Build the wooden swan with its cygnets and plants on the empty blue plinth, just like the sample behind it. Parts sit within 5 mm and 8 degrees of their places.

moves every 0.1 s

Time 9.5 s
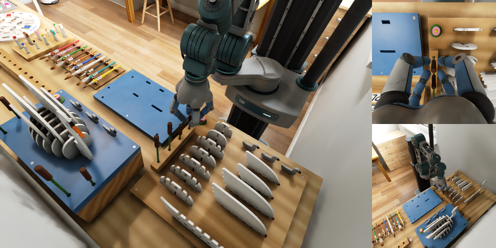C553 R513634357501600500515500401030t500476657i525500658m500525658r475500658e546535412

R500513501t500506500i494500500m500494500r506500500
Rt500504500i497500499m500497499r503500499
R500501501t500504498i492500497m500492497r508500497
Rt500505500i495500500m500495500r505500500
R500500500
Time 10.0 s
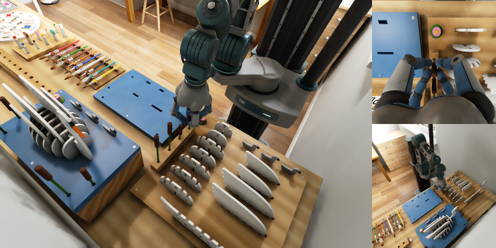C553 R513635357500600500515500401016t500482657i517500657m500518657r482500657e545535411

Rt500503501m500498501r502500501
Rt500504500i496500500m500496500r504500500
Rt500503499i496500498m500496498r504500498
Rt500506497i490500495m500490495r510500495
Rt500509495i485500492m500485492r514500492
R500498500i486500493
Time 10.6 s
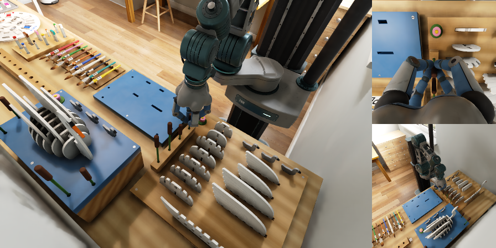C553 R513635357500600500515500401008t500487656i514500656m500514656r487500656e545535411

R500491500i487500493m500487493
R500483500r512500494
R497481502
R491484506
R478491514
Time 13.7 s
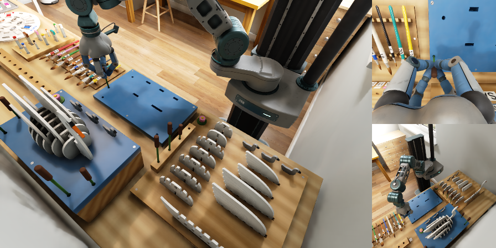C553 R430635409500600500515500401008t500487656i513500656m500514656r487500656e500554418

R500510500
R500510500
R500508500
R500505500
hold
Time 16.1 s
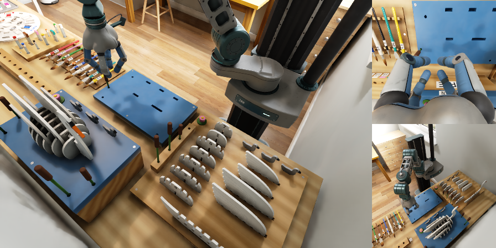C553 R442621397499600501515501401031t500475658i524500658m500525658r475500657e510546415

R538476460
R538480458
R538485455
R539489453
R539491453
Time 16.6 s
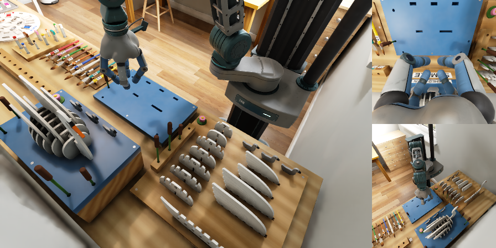C553 R463612373499600501515501401031t500475658i524500658m500525658r475500657e525539409

R538491454
R537491454
R538491454
R539491454
R538492455
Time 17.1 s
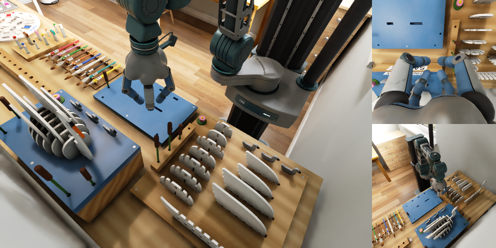C553 R484607349499600501515501401031t500475658i524500658m500525658r475500657e534536400

R535493458
R529494465e504501487
R521497475
R512499486
R505500494
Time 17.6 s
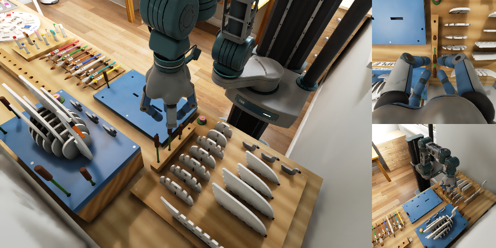C553 R496605335500600501515501401031t500475658i524500658m500525658r475500657e538536394

hold
hold
R499500500
hold
R500506500
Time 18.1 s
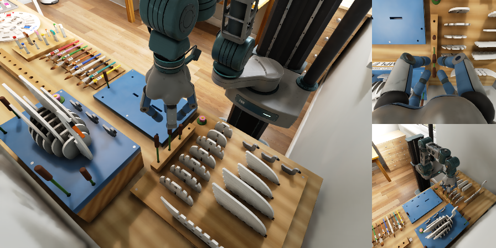C553 R496605335500600500515500401031t500475658i524500658m500525658r475500657e537536394

R500515500
R500525500
R501533500
R501531501
R501520500
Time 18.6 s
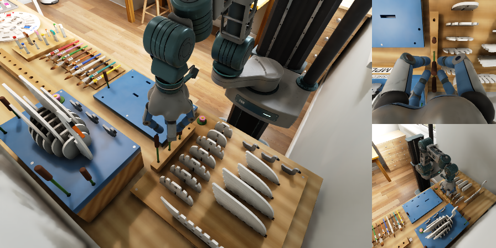C553 R496619335500600501515501401031t500475658i524500658m500525658r475500657e536537392

R500508500t500512500i488500500m500488500r512500500
R500502500t500503499i495500498m500495498r504500499
Rt500504500i496500500m500495500r504500500
Rt500505500i495500500m500494500r505500500
Rt500504500i496500500m500496500r504500500
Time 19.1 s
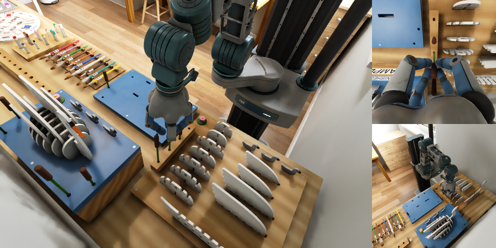C553 R496621335500600500515500401014t500483658i517500658m500516658r483500658e536537392

Rt500505500i495500500m500495500r505500500
Rt500503498i496500498m500496498r504500498
Rt500506497i492500496m500491496r508500496
Rt500507496i490500494m500489494r510500494
Rr509500495
R500495500
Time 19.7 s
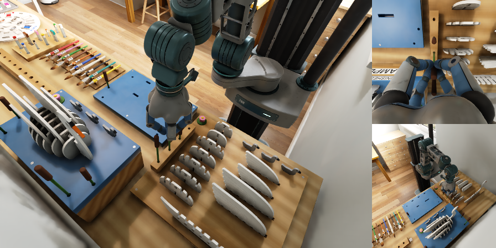C553 R496620335500600500515500401008t500486657i514500657m500513657r486500656e536537392

R500487500
R499482501
R497482503
R489487510
R478493520
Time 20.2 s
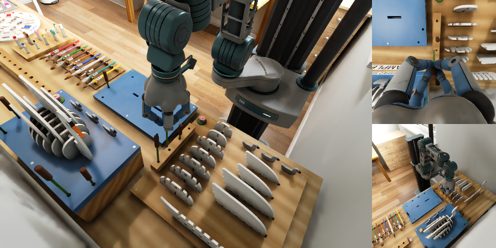C553 R493612338500600500515500401008t500486657i514500657m500513657r486500656e536537394

R468497529
R460499536
R457501540
R456502541t500507496i489500494m500488493r511500494
R455503540t500508496i487500494m500486493r512500494
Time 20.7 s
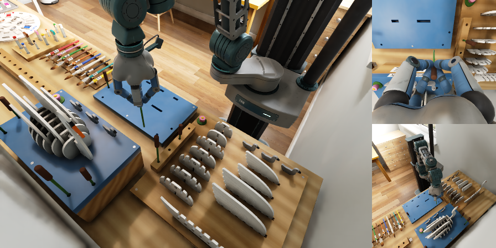C553 R471612357500600500515500401008t500486656i514500656m500513657r487500656e529538400

R455503540i487500493m500486492r512500493
R455503540
R455502540
R455503539
R455504539
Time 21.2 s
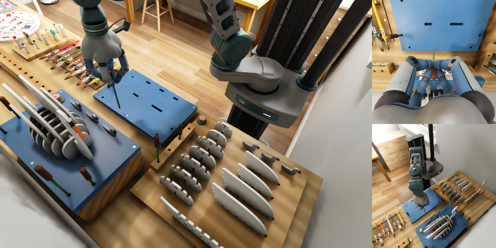C553 R446614379501600500515500401008t500486656i513500657m500513657r487500656e514544405

R457504538
R459504536
R466504530
R476505521
R486504512
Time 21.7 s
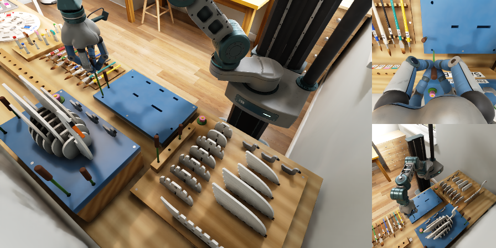C553 R428616394500600500515500401008t500486656i513500657m500513657r487500656e499554408

hold
R499500500
hold
hold
hold
hold
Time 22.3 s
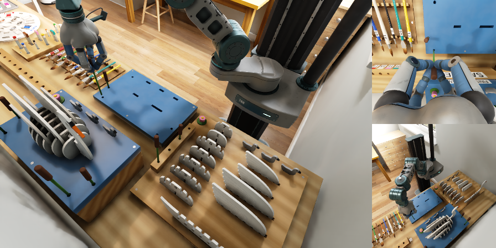C553 R427617395500600501515501401008t500486656i513500657m500513657r487500656e498555408

R500500499
R500500498
hold
hold
hold
R501504501499500500500
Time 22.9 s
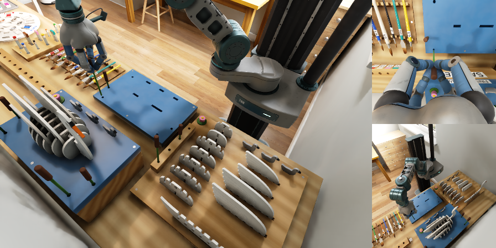C553 R427617394500600501515501401008t500486656i513500657m500513657r487500656e498556408

R501508502
R501510503e500501508
R501510500
R500510500
R500510500
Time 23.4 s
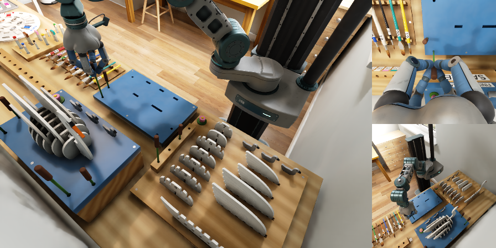C553 R428622395500600500515500401008t500486656i513500657m500513657r487500656e498556411

R500509500
R500506500
hold
R500501500
R500500500
hold
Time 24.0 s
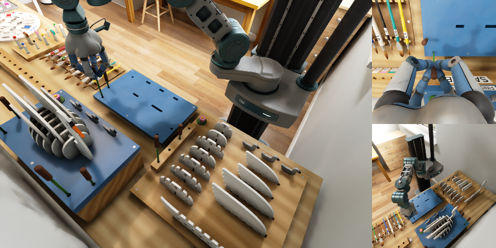C553 R428625395500600500515500401009t500486657i514500657m500514657r486500656e498556411

Rt500506497i490500495m500489494r509500496
Rt500502499i497500498m500496498r503500498
Rt500499500i501500500m500501500r499500500
Rt500497500i503500500m500503500r497500500
Rt500495500i505500500m500505500r495500500
Rt500490500i510500500m500510500r490500500
Rt500492501i508500501r492500501
hold
R500498500m500502500
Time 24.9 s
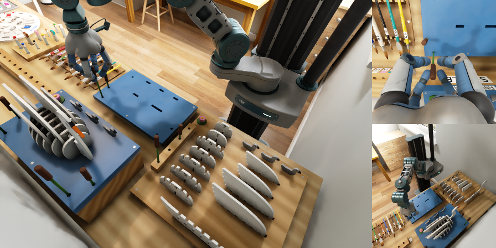C553 R428625395500600500515500401029t500476657i524500657m500524657r476500657e498556411

R500490500i501500500
R500481500
R501475500
R503474498
R512479492
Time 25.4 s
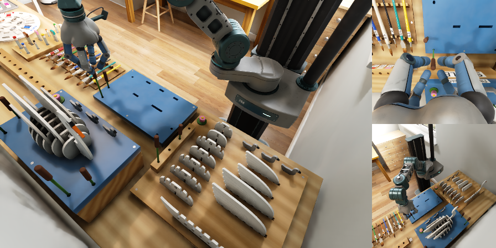C553 R428615395500600500515500401030t500475658i524500657m500524657r476500657e499555410

R524487485
R538492476
R548496470
R552499467
R553501466
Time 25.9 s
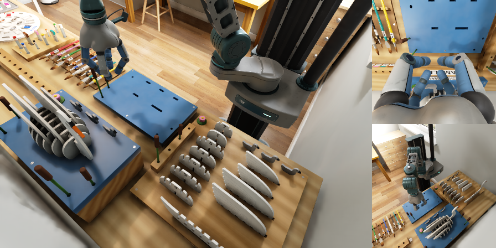C553 R449611382499600500515500401030t500475658i524500657m500524657r476500657e516542408

R553503466e535485500
R554504466e531489501
R553505467
R553506466
R552508465
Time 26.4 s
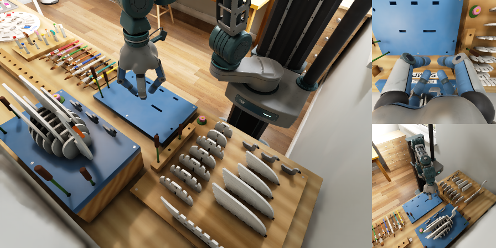C553 R478613364499600500515500401030t500475658i524500657m500524657r476500657e534536408

R551510465
R548511467
R544511470500500499500
R534510477
R522508485
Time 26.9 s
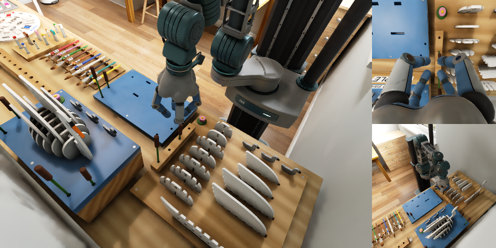C553 R502619348499600500515500401030t500475658i524500657m500524657r476500657e542535405

R510505493
R503502498
hold
hold
hold
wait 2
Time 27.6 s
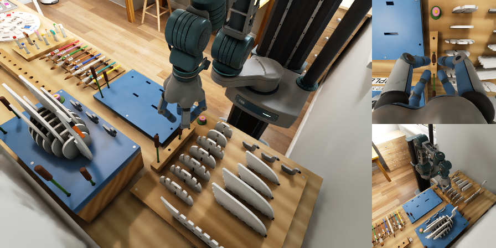C553 R505620346500600500515500401030t500475658i525500657m500524657r476500657e543535404

R499499501
hold
hold
hold
R500510500
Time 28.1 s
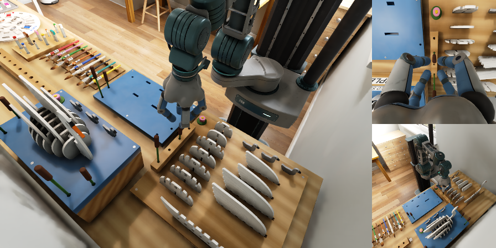C553 R504620346500600500515500401030t500475658i524500657m500524657r476500657e543535404

R501521499
R501531499
R501534499
R500526500
R500514500
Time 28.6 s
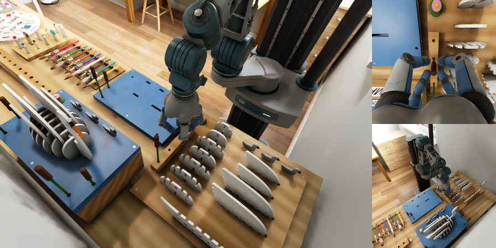C553 R505635346500600500515500401030t500475658i525500657m500524657r476500657e540536400

R500505500
hold
hold
Rt500506500i494500500m500495500r505500500
Rt500512500i488500500m500489500r511500500
Rt500505500i496500500m500496500r504500500
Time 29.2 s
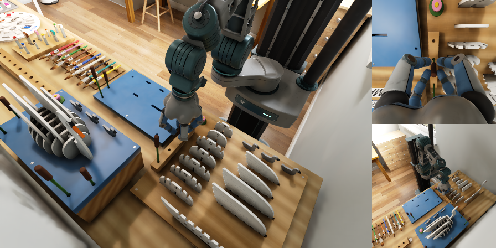C553 R505636346500600500515500401021t500481658i520500658m500521657r480500657e539536399

Rt500504498i493500497m500493497r507500497
Rt500503500i496500500m500496500r504500500
Rt500504499i495500499m500496499r504500499
Rt500506498i491500497m500492497r508500497
Rt500509495i486500492m500487493r513500492
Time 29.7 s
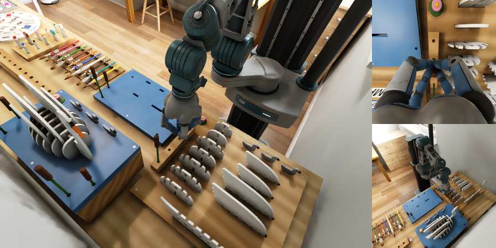C553 R505636346500600500515500401009t500486657i514500657m500514656r486500657e539536399

R500499500
R500491500
R500483501
R498480504r512500494
R495483509
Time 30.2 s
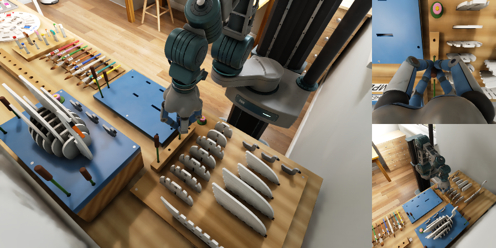C553 R504629347500600499515500401008t500487656i513500656m500514656r486500656e541535402

R488493522
R483503532
R485510529
R490511519
R495507509
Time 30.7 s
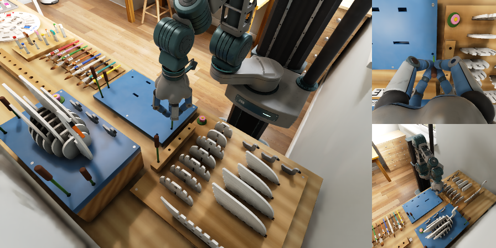C553 R497631359500600500515500401008t500487656i513500656m500514656r486500656e541535408

R498502504
hold
hold
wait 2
R501504499501500500500
R501509500
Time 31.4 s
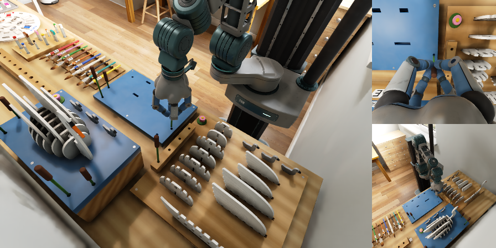C553 R497632360500600500515500401008t500487656i513500656m500514656r486500656e540535408

R500511500
R500510500
R500510500
R500510500
R500509500
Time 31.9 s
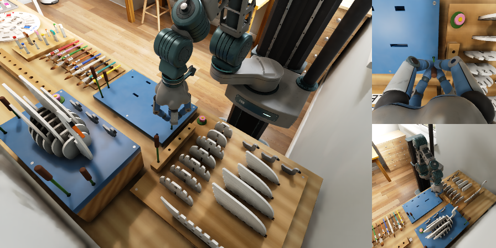C553 R497638360500600501515501401008t500487656i513500656m500514656r486500656e538535406

R500506500
R500503500
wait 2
Rt500504498i494500497m500494497r506500497
Rt500501500i499500500m500501500r501500500
Rt500498500i502500500m500502500r498500500
Rt500496500i504500500m500504500r496500500
Rt500491500i509500500m500508500r491500500
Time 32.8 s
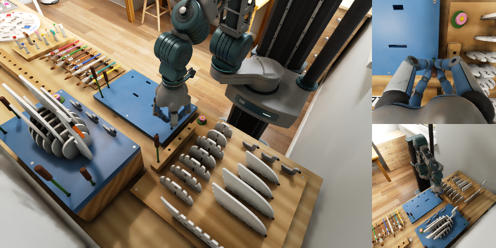C553 R497639360500600501515501401013t500485657i515500657m500516656r484500656e538536405

Rt500490500i510500500m500509500r490500500
Rt500493501i507500501m500506501r494500501
Rm500503501r497500501
R500496500
R500487500
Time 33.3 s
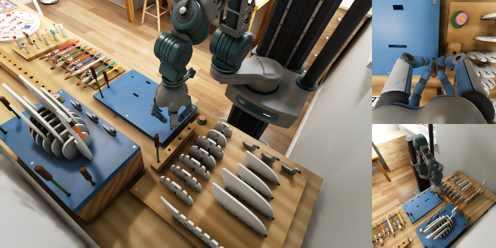C553 R497639360500600501515501401030t500475658i524500658m500524657r475500657e538536405

R500480499
R500475499e505499511
R499474494
R497473487
R496470477
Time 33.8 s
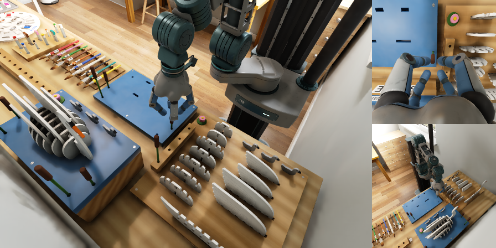C553 R497626357500600500515500401030t500475658i525500658m500524657r475500657e540535408

R494463469
R492462463
R490466457
R488474454
R486482454
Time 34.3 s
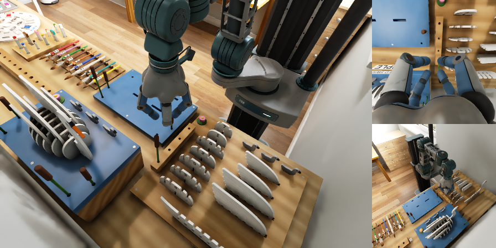C553 R493608337500600501515501401030t500475658i525500658m500524657r475500657e536537394

R488490461
R491497472
R494500484
R497501493
hold
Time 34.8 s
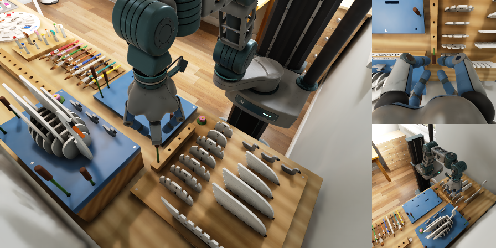C553 R489605324500600501515501401030t500475658i525500658m500524657r475500657e531540381

hold
R500509500
R500520500
R500530500
R500534500
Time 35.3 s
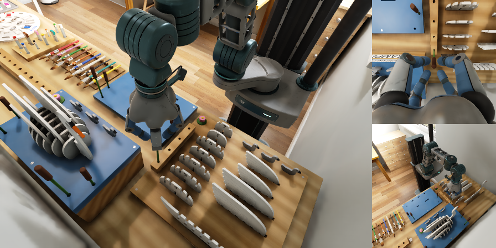C553 R488613324500600501515501401030t500475658i525500658m500524657r475500657e531541381

R500526500499500500500
R500513500
R500504500
hold
hold
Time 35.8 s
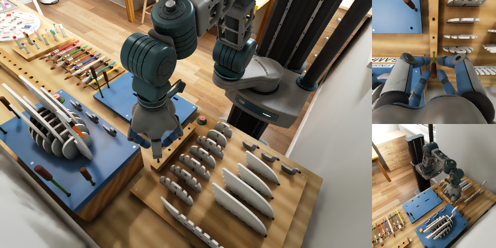C553 R488620323500600500515500401030t500475658i525500658m500524657r475500657e530541381

Rt500506500i494500500m500495500r506500500
Rt500504499i497500499m500498499r503500499
Rt500505498i492500497m500493497r507500497
Rt500505500i495500500m500496500r505500500
Rt500503501m500492501r503500501
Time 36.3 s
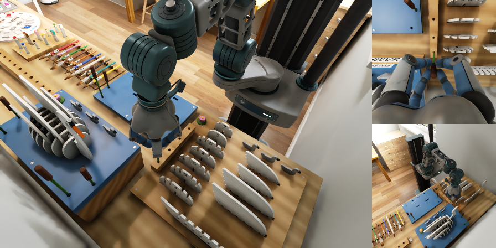C553 R488620324500600500515500401017t500482657i517500657m500518656r482500656e530541381

Rt500503501m500497502
Rt500505500i496500500m500497501r503500501
Ri496500500m500497500r504500500
Rt500503499i496500498m500495498r504500498
Rt500505496i491500495m500489494r508500495
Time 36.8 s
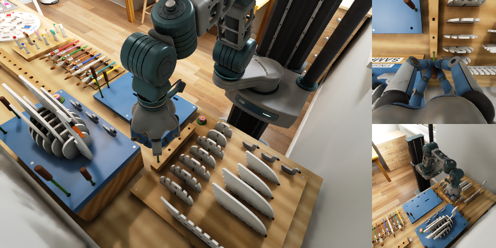C553 R488620324500600500515500401010t500486658i514500657m500515658r485500657e530541381

R500499500t500508495i486500492m500485492r513500493
R500491500t500505497i491500496m500490495r508500496
R500482501i492500496
R500480504
R499483511
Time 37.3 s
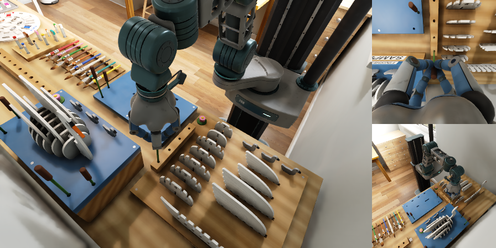C553 R488614325500600500515500401008t500486656i514500657m500514657r486500656e531540382

R497490526
R496498542
R495504552
R494508552m500490495r507500497
R495510541t500506497i490500495m500488494r508500496
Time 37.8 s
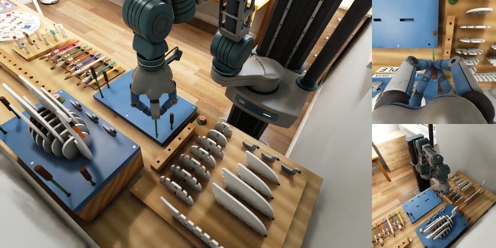C553 R485614348500600499515499401008t500486656i514500657m500514657r486500656e535537398

R497509527t500505498i491500496m500490495r507500497
R499505512
hold
R500500500
hold
R500501500
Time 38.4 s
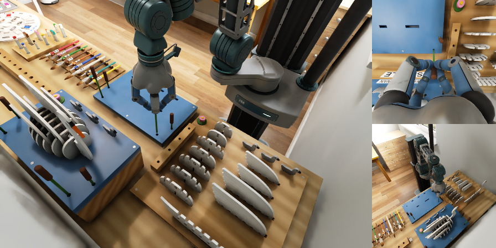C553 R485616353500600500515500401008t500486657i513500657m500514657r486500657e535536402

R500505499
R500509499501500500500
R500511499
R500511500
R500510500
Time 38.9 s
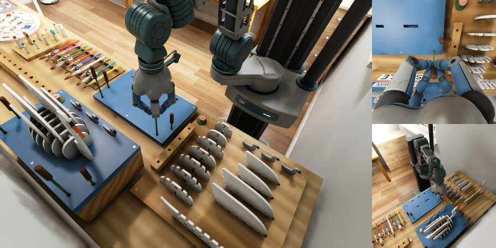C553 R485621353500600501515501401008t500486657i513500657m500514657r486500657e534536401

R500510500
R500509500
R500506500
R500503500
R500501500
Rt500506497i490500494m500488494r508500496
Rt500507496i488500493m500487493r509500495
Rt500506497i491500495m500489494r508500496
Rt500502499i497500499m500496498r502500499
